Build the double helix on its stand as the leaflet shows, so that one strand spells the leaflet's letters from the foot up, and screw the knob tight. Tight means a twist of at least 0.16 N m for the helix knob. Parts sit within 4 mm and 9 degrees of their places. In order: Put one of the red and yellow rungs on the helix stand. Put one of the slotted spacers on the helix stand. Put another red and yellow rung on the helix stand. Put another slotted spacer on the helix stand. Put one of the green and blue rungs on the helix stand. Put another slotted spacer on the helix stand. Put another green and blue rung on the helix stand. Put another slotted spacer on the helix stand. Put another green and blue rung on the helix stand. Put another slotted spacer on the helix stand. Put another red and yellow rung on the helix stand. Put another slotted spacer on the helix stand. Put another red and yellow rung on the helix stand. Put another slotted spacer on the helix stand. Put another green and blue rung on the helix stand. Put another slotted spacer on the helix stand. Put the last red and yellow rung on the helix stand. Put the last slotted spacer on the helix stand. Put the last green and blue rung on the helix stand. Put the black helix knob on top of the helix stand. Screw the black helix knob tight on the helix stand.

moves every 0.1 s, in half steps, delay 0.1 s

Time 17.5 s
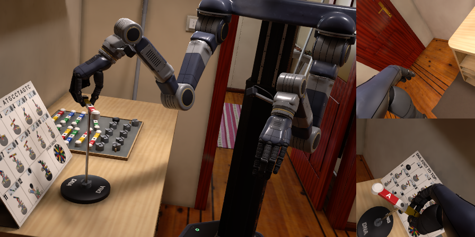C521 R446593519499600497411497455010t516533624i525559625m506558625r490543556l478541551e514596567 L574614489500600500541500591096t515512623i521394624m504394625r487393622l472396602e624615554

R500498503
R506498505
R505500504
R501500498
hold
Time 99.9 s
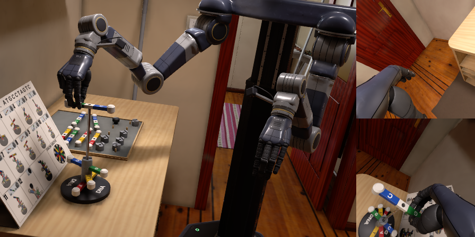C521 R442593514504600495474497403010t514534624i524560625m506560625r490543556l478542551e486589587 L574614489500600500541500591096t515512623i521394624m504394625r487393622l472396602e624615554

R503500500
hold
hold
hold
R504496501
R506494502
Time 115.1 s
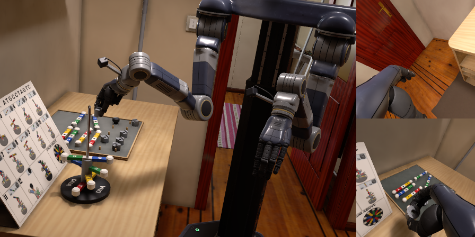C521 R450615559465593487466500594023t515527624i524566625m506565625r490543556l478542551e532609578 L574614489500600500541500591096t515512623i521394624m504394625r487393622l472396602e624615554

R503428453500440500500
R503428453500440500500
R503428453500440500500
R504434446499440502500
R504442433499440502500
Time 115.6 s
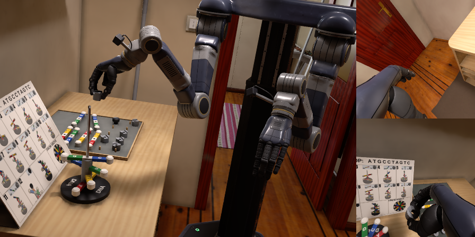C521 R451593543480593469417500556023t515527624i524566625m506565625r490543556l478542551e529605572 L574614489500600500541500591096t515512623i521394624m504394625r487393622l472396602e624615554

R506456421500452500500
R507474414500470500500
R506490421499486502500t502513497
R506502440
R505506465
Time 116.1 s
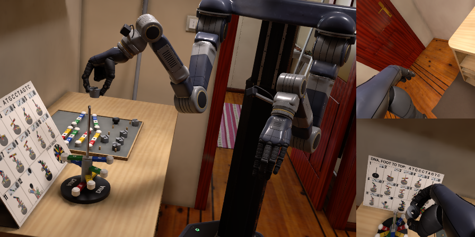C521 R452585521490593464404500527023t515527624i524566625m506565625r490543556l478542551e525597563 L574614489500600500541500591096t515512623i521394624m504394625r487393622l472396602e624615554

hold
R502498501
hold
hold
R498500490503498500500
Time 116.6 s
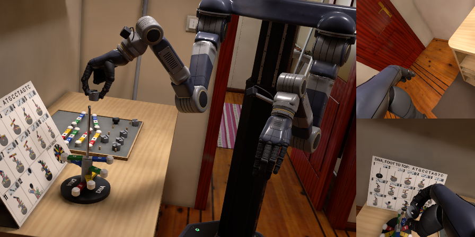C521 R452586518490593464404500527023t515527624i524566625m506565625r490543556l478542551e525596562 L574614489500600500541500591096t515512623i521394624m504394625r487393622l472396602e624615554

R495500478507498498500
R494502476508500499500
R494502482
R496506489503500500500
R498508496
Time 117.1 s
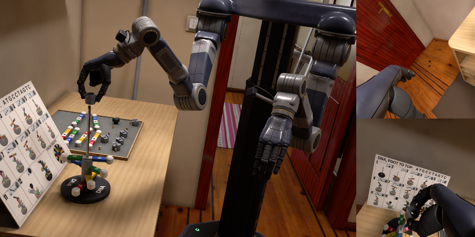C521 R451587512491595469403499526023t515527624i524566625m506565625r490543556l478542551e524593559 L574614489500600500541500591096t515512623i521394624m504394625r487393622l472396602e624615554

R500512500
R502516501
R502516501
R502512501
R502506501
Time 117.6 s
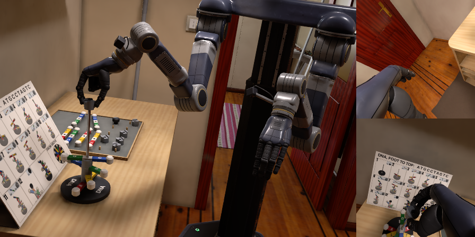C521 R450591512491595469403499526023t515527624i524566625m506565625r490543556l478542551e524594561 L574614489500600500541500591096t515512623i521394624m504394625r487393622l472396602e624615554

hold
hold
hold
R502516501
R502538501500498500500
R502558501500496500500
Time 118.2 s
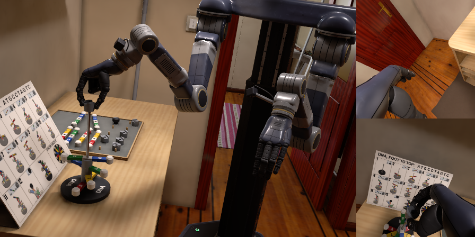C521 R450592512491595469403499526023t515527624i524566625m506565625r490543556l478542551e525596562 L574614489500600500541500591096t515512623i521394624m504394625r487393622l472396602e624615554

R502570501499496502500
R502574501499496502500
R502574501500496500500
R502574501500496500500
R502568501500496500500e515520526
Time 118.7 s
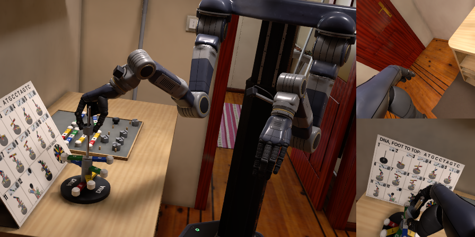C521 R450612512492595469403499522023t515527624i524566625m506565625r490543556l478542551e528604571 L574614489500600500541500591096t515512623i521394624m504394625r487393622l472396602e624615554

R502556501500496500500
R502544501500496500500
R502532501
R502526501
R502520501
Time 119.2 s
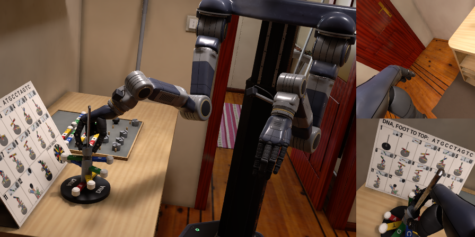C521 R450626512493595469402499519023t515527624i524566625m506565625r490543556l478542551e531608577 L574614489500600500541500591096t515512623i521394624m504394625r487393622l472396602e624615554

R502514501
R502508501
Rt500510498i499495499m500494498
Rt500503499i500498499m500498499
Rt500499500i500501500m500501500
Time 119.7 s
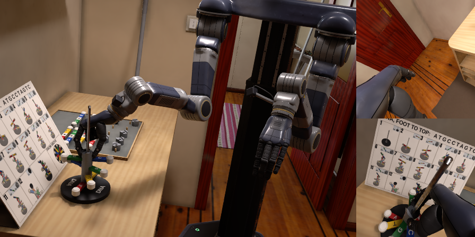C521 R450631512493595469402499519023t515527624i524566625m506565625r490543556l478542551e531609578 L574614489500600500541500591096t515512623i521394624m504394625r487393622l472396602e624615554

Rt500498500i500502500m500502500
Rt500497500i500504500m500504500
Rt500495500i500504500m500504500
Rt500491500i500507500m500509500r500500503l501498502
Rt499490500m500507500r500499504l501497503
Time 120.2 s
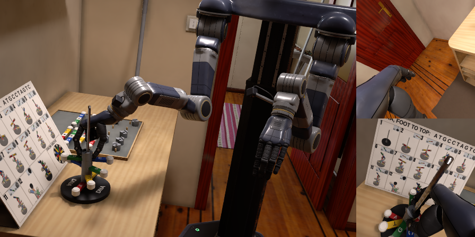C521 R450631512493595469402499519031t516524624i524571625m506569625r490543556l478542551e531609578 L574614489500600500541500591096t515512623i521394624m504394625r487393622l472396602e624615554

Rt499491500r500498507l500498505
Rr500499504
Rr499500504l500500503
Rr500500502
Rt500500501r500500502l501500502
Rr500500502
